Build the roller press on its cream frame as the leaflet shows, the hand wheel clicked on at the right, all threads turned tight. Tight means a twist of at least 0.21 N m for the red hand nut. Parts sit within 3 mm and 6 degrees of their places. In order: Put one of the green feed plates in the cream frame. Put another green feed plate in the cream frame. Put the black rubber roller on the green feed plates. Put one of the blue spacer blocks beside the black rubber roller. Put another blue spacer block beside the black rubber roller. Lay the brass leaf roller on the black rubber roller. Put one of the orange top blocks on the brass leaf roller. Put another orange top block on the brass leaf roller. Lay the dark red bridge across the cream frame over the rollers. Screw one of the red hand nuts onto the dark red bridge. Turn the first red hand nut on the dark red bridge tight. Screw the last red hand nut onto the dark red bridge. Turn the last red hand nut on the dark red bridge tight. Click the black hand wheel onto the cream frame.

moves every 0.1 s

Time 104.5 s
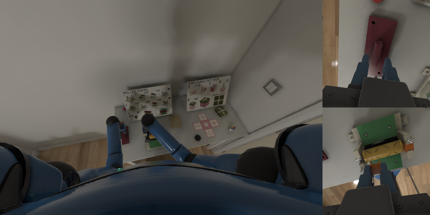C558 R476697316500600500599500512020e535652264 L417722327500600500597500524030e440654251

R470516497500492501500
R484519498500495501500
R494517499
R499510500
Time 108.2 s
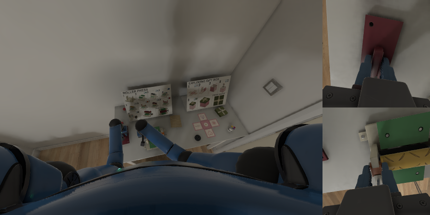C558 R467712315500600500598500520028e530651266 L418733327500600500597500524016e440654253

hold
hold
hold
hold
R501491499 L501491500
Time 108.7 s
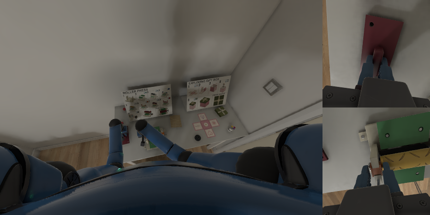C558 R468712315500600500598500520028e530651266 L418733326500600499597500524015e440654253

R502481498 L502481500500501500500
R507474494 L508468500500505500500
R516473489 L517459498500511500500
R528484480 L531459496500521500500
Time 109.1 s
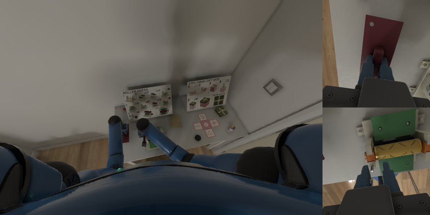C558 R473701311500600501598500520028e534652263 L423719326500600500599500511015e442654249

R538498472 L543465494500530500500
R545509468 L551470494500535500500
R548514466 L554474494500537499500
R548516466 L554476494500537499500
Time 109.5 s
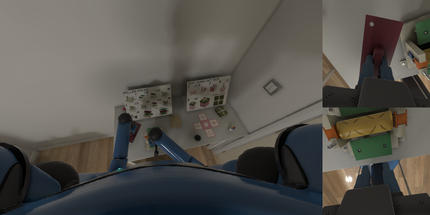C558 R492705297500600500598500520028e551654249 L445706323500600500591500459015e442654244

R546516467 L554476494500538499500
R539515471 L554475494500538499500
R531515477 L554475494500538500500
R519516487 L552478495499536500500
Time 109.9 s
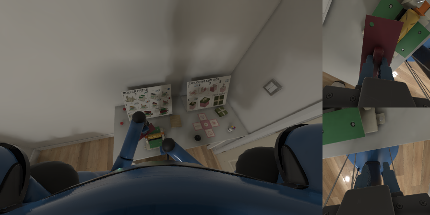C558 R508712286500600500598500520028e568651235 L469696320499600500554501416015e443654246

R508517494 L548482496499533499500
R502511498 L537494497500526499500
R500503500 L526508498500519499500
L514515498500510499500
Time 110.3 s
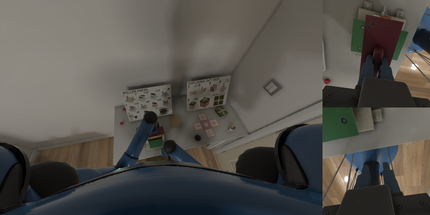C558 R509716285500600500598500520028e570650233 L483695319500600500522500402015e446654250

L505515499500504500500
L501509499500501500500
hold
hold
hold
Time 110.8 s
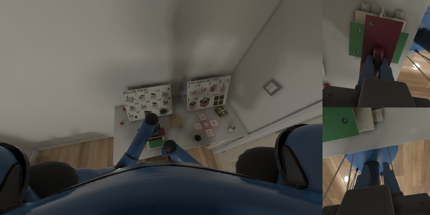C558 R509716285500600500598500520028e570650233 L484699319500600500520500402015e446654250

hold
L500501500
L501503499
L501504499500501500500
L500505499
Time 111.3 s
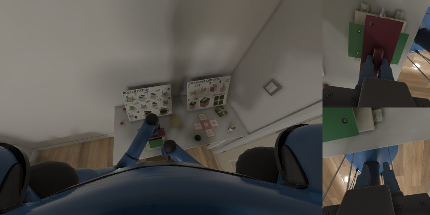C558 R509716285500600500598500520028e570650233 L484700319500600500520500402015e446654250

L500504500
L500504500
L500504500
L500504500
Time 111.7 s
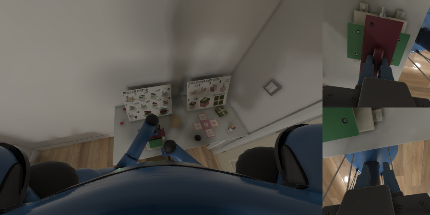C558 R509716285500600500598500520028e570650233 L484703318500600500519500402015e446654249

L500504500
L500504499
L500504499
L500504500
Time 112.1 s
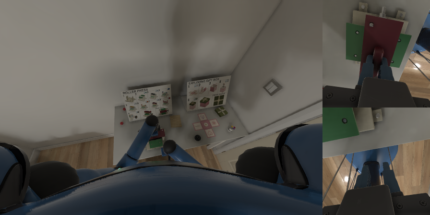C558 R509716285500600500598500520028e570650233 L484705318500600500519500402015e445654249

L500504500
L500504500
L500504500
L500503500
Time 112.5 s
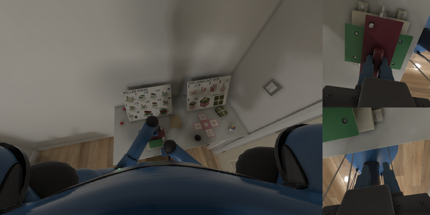C558 R509716285500600500598500520028e570650233 L484707318500600500519500402015e445654249

hold
hold
L500501500500500500511
hold
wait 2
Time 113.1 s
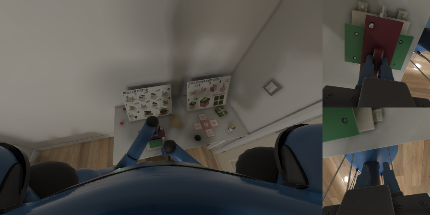C558 R509716285500600500598500520028e570650233 L484708319500600500519500402015e445654249

hold
hold
L500498499
L500491499
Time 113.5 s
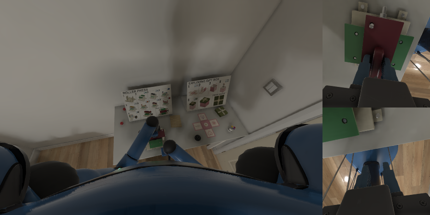C558 R509716285500600500598500520028e570650233 L484708318500600500519500402026e445654249

L498484500500499500516
L493477504500496500500
L486474507500491500500
L474485512500484500500
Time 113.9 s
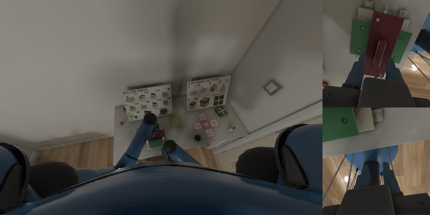C558 R509716285500600500598500520028e570650233 L481698320500600500526500403042e445654250

L463499517500477500500
L456511520500473500500
L452517521500471500500
L451519522500469501500
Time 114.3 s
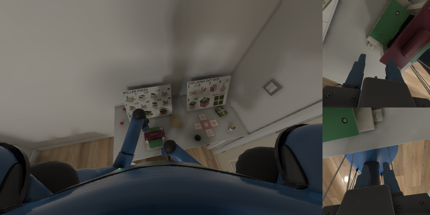C558 R509716285500600500598500520028e570650233 L462702328501600500561499421042e444654251

L451520522500469501500
L451520522501470501500
L450520523501470501500
L450520523500469500500
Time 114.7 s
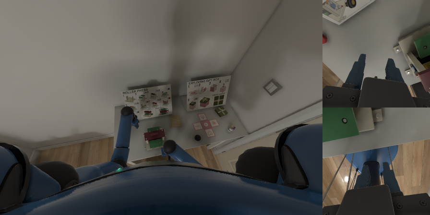C558 R509716285500600500598500520028e570650233 L440711338500600500590500457042e442653258

L450519522500469500500
L451519522501469501500
L452519522501470501500
L456517521500473501500
